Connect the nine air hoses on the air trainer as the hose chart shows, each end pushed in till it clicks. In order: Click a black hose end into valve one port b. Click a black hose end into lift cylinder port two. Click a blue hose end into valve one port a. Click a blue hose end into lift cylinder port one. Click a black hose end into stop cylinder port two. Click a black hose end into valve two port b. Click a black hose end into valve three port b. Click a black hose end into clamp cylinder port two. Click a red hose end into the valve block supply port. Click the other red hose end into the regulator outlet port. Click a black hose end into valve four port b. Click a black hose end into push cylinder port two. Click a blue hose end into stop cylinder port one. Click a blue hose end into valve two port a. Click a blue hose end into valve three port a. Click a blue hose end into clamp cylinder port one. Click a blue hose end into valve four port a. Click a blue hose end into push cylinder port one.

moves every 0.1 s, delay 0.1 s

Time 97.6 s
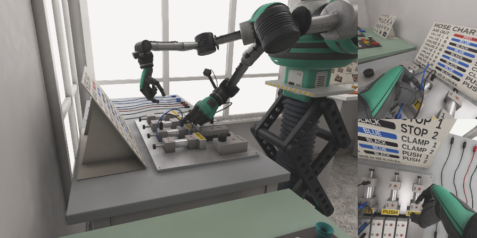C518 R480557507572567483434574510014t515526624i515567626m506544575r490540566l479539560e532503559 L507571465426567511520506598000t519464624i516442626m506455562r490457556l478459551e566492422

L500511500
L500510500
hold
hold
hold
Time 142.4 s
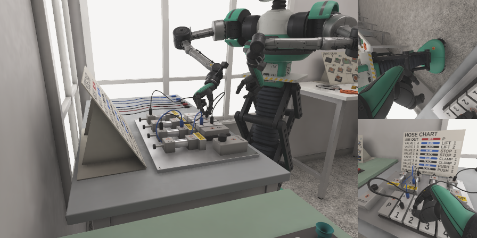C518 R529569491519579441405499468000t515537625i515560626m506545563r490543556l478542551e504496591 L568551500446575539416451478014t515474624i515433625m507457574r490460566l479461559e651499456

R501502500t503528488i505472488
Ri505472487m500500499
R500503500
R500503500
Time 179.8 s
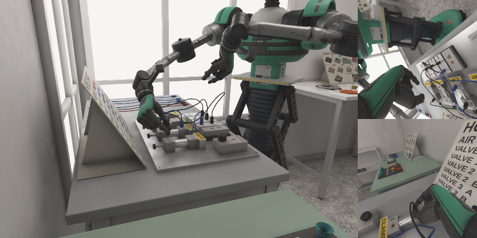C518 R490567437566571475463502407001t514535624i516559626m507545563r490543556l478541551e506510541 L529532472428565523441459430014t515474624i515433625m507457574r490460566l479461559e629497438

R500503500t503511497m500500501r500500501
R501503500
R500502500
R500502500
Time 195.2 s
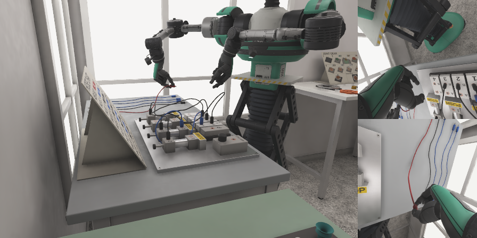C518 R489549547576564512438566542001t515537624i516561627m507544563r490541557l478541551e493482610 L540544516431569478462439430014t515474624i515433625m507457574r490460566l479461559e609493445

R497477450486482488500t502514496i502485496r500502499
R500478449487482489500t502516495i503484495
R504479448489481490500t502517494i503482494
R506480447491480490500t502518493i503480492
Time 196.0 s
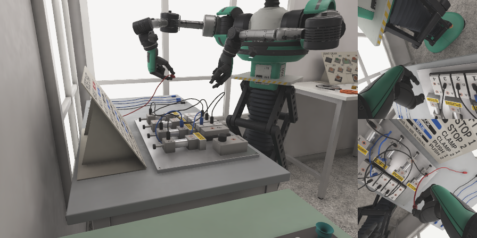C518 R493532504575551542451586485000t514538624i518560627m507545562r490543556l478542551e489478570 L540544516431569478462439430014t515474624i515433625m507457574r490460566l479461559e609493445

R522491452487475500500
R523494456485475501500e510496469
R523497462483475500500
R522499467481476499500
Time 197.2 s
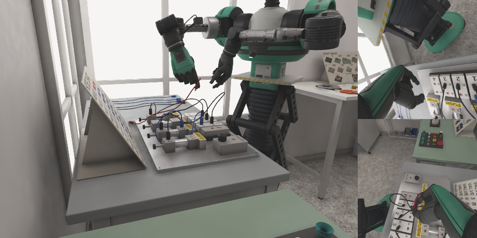C518 R518537468541579545522539411000t514537624i516560627m507545562r490543556l478542551e494488551 L540544516431569478462439430014t515474624i515433625m507457574r490460566l479461559e609493445

R516517490483480484500
R517520491484480483500
R516523493486481483500
R516527494488482484500
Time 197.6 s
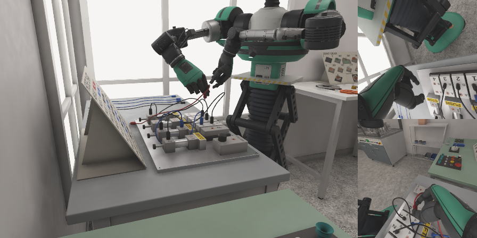C518 R525545464548578540553510416001t514537624i516560627m507545562r490543556l478542551e499500546 L540544516431569478462439430014t515474624i515433625m507457574r490460566l479461559e609493445

R515533495493488490500
R514537496
R509533497
R505526499t502513496i503483494
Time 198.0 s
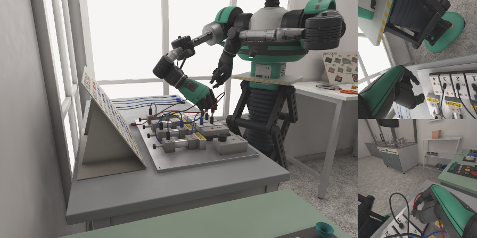C518 R531559462550576540562500422001t514537624i516560627m507545562r490543556l478542551e507509540 L540544516431569478462439430014t515474624i515433625m507457574r490460566l479461559e609493445

R503518500t502511496i502485495
R501512500t502509497i502488496
R500507500m500500501
R500503500e499498500
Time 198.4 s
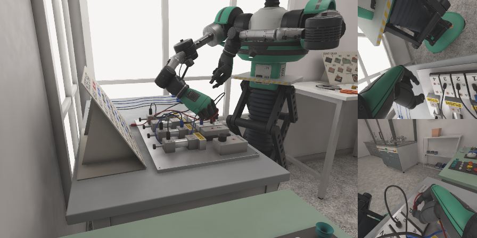C518 R531565462550577540562500422001t515536624i516559626m507545562r490543556l478542551e509511539 L540544516431569478462439430014t515474624i515433625m507457574r490460566l479461559e609493445

R500501500
hold
hold
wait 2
R499500501497500501500
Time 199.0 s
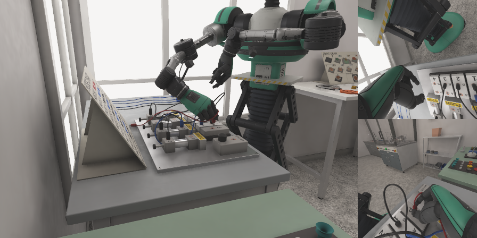C518 R531565462550577540562500422001t515536624i516559626m507545563r490543556l478542551e508510538 L540544516431569478462439430014t515474624i515433625m507457574r490460566l479461559e609493445

R498502502495500502500
R498503502496500502500
R499504501
R500503500
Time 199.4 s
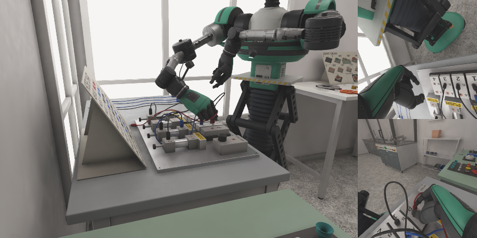C518 R530566463548580536562498422001t515536624i516559626m507545563r490543556l478542551e507511541 L540544516431569478462439430014t515474624i515433625m507457574r490460566l479461559e609493445

hold
R501500500
hold
hold
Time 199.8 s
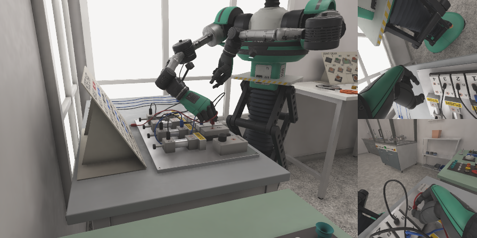C518 R530567463548580536562498422001t515536624i516559626m507545563r490543556l478542551e507511541 L540544516431569478462439430014t515474624i515433625m507457574r490460566l479461559e609493445

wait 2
R500502500
R500504500
R500504500
R500503500
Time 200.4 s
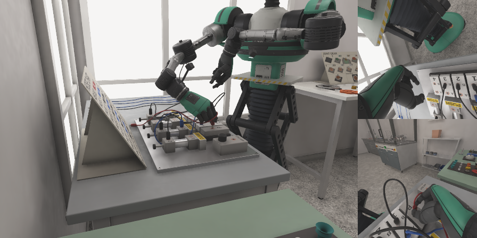C518 R530568463548580536562498422001t515536624i516559626m507545563r490543556l478542551e507512541 L540544516431569478462439430014t515474624i515433625m507457574r490460566l479461559e609493445

hold
R500502501
hold
hold
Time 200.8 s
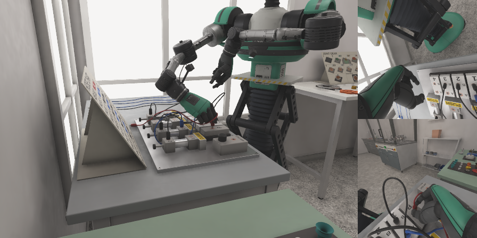C518 R530569463548580536562498422001t516536624i517559626m507545563r490543556l478542551e508512541 L540544516431569478462439430014t515474624i515433625m507457574r490460566l479461559e609493445

Rt500512497i501486496
Rt501514496i502485495
Rt501515495i502483494
Rt502517494i503481493
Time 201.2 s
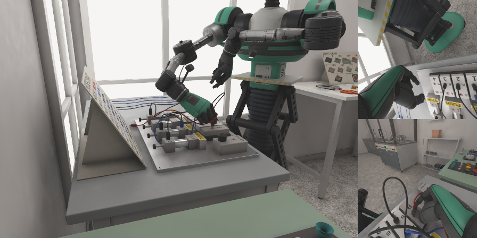C518 R530569463548580536562498422001t515536625i516559627m507545563r490543556l478542551e507512541 L540544516431569478462439430014t515474624i515433625m507457574r490460566l479461559e609493445

Rt502519493i503480492
Rm500500499
Ri503479492
hold
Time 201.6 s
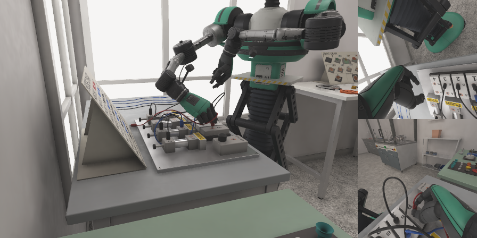C518 R530569463548580536562498422001t515536625i517558626m507545563r490543556l478542551e507512541 L540544516431569478462439430014t515474624i515433625m507457574r490460566l479461559e609493445

R500501500t502524491i502475489
Rt503526489i502472487
R501502499501500499500
Rt504528488i503470486
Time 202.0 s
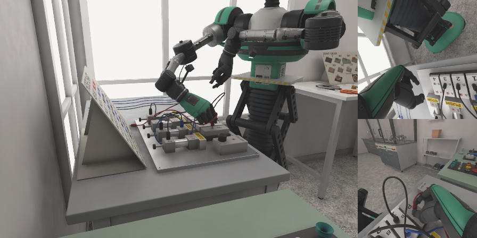C518 R530569463549580536562498421000t513536624i517558627m507545562r490543556l478542551e508512540 L540544516431569478462439430014t515474624i515433625m507457574r490460566l479461559e609493445

R500503500
R500504500
R500504500
R500505501
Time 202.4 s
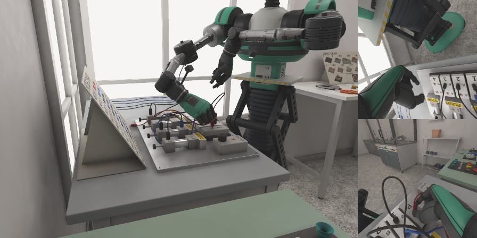C518 R530570463549579537562498421000t513536624i517558627m507545562r490543556l478542551e509512539 L540544516431569478462439430014t515474624i515433625m507457574r490460566l479461559e609493445

R500505501
hold
hold
hold
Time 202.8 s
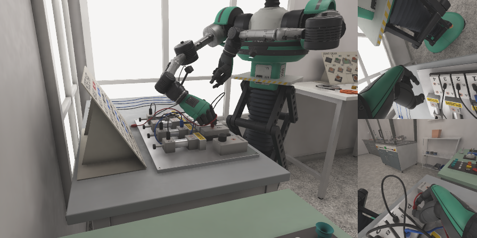C518 R530570463549579537562498422000t514536624i517558627m507545562r490543556l478542551e509513539 L540544516431569478462439430014t515474624i515433625m507457574r490460566l479461559e609493445

R501504500t505530487i505469485
Rt505531486i505468484
R501506500
R501508501
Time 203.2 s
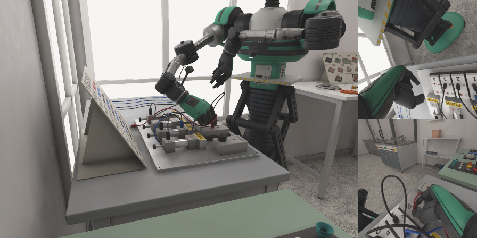C518 R530570462549579537562498422000t514536625i516558626m507545562r490543556l478542551e509513539 L540544516431569478462439430014t515474624i515433625m507457574r490460566l479461559e609493445

R500510502
R500511502
R499511502
R499512502
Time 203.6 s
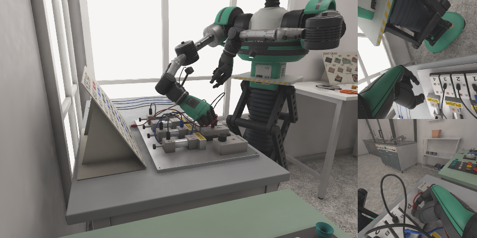C518 R530572463549579536562497421000t516536625i516558626m507545562r490543556l478542551e510513539 L540543516431569478462439430014t515474624i515433625m507457574r490460566l479461559e609493445

R499510502
hold
R500510502
hold
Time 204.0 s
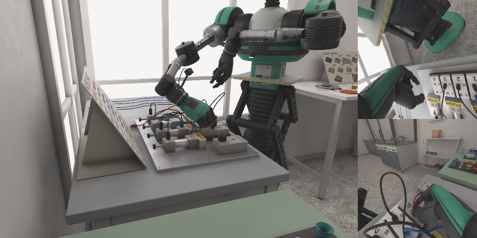C518 R530572462550579536562497422000t516537625i517558626m507545562r490543556l478542551e510513538 L540543516431569478462439430014t515474624i515433625m507457574r490460566l479461559e609493445

hold
R500506502
R500502501
R500499501
R500497500
hold
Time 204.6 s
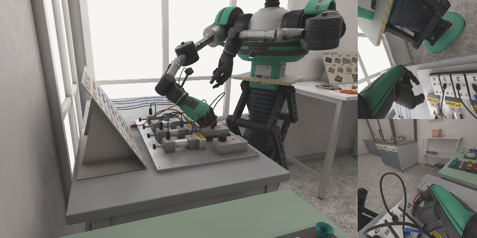C518 R530571463549579537562498422000t515536624i516558627m507545562r490543556l478542551e509513539 L540544516431569478462439430014t515474624i515433625m507457574r490460566l479461559e609493445

Rt503528488i505470486
R500498500t504530487i506469485
Rt504531486i506467484
Ri506468484
Rt503522491i504477489m500500502r500499502l500499501
R500500500t501504497i501494496m500499507r500499504l500499503
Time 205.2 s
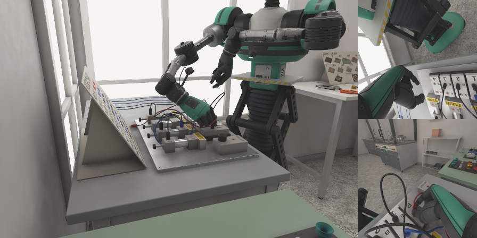C518 R530571463549579537562498421000t514536625i516558627m507545562r490543556l478542551e509513539 L540543516431569478462439430014t515474624i515433625m507457574r490460566l479461559e609493445

Rt500492500i498507499m499499507r500497507l501497506
R500498499t501490500i497509499m499498509r500498508l501498507
R496493497t501489501i498509500m500499505
R493487495t500495500i498508500m500499503r500500502
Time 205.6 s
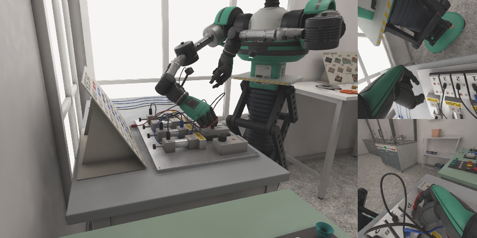C518 R530571462549579537562498421010t515529624i516564625m506543572r490540564l479539558e509513539 L540543516431569478462439430014t515474624i515433625m507457574r490460566l479461559e609493445

R488478492m500501502r500500501
R485470490500500502500t500501500
R485463493500498507500e493475493
R486461498501495513500i500499500e489470500
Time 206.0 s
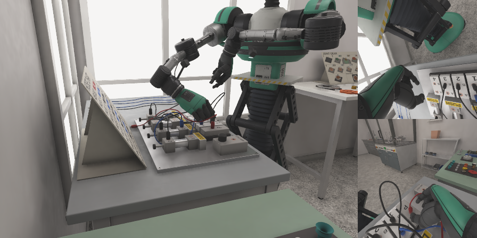C518 R525561459548580536562499422016t515526624i514571625m506544574r490540566l479539559e509506536 L540544516431569478462439430014t515474624i515433625m507457574r490460566l479461559e609493445

R489466505500492520500i501497500e484469506
R492472509499491524500
R493477511499490527500i500497500
R493480513498491527500
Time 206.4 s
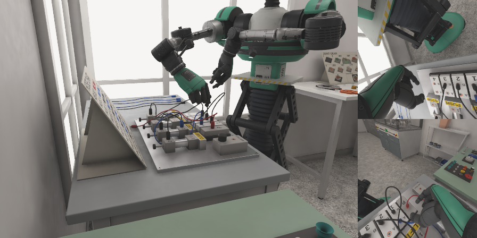C518 R519548461518590540568518429015t515526624i515569625m506544574r490540566l479539559e502494539 L540544516431569478462439430014t515474624i515433625m507457574r490460566l479461559e609493445

R491483514496491527500i500499500
R489485517495491527500
R486487518494492527500
R483489520493494527500e488476523
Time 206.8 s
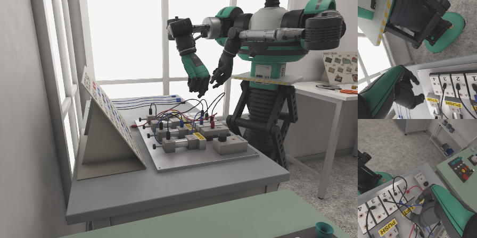C518 R514541467477591534565541436014t515526624i515568625m506544574r490540566l479539559e496484547 L540544516431569478462440430014t515474624i515433625m507457574r490460566l479461559e609493445

R478492521492496527500
R473493522490498526500
R466496522488501525500
R461498521487505522500
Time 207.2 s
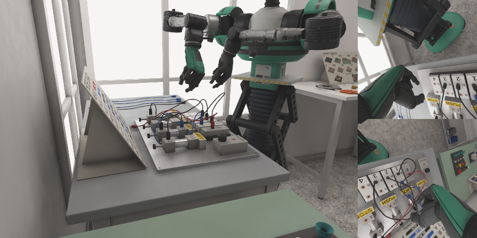C518 R502538475442579521549554432014t515526624i515568625m506544574r490540566l479539559e491477560 L540544516431569478462439430014t515474624i515433625m507457574r490460566l479461559e609493445

R461501516487510518500
R465503511489513513500
R476503505492512508500e498499510
R487502501495509504500e500498501
